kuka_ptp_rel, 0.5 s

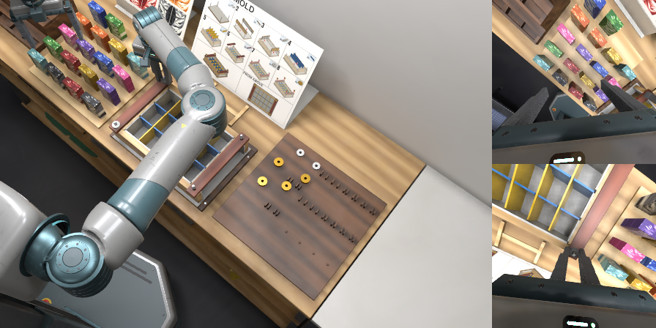R joints 87 9 -95 71 -91 84 -126, 690 9 106, 0 0 -100, -14 99 0, 23. L joints 91 51 -82 103 -88 98 -87, 599 308 222, 0 0 -100, 64 -76 0, 128. Torso joints 762. Camera 45 -619 1379, 36 19 -91, 47 -88 0

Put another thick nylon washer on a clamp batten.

R: PTP_REL {A1 -0.03, A2 -0.06, A3 -0.04, A4 -0.02, A5 -0.05, A6 0.00, A7 0.03}
R: GRIP(37.5)
